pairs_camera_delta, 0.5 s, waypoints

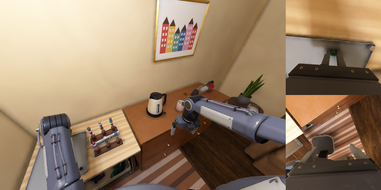R 232 216 556, 0 80 60, 100 -3 4, 110. L -598 369 761, 0 81 59, 89 -28 37, 20. Base. Camera 1568, 0 -80 -60

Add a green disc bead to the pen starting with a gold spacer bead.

L: position x=+12 y=-54 z=-50 grip=-20 | base forward=+0 left=+0 turn_left=+0.0
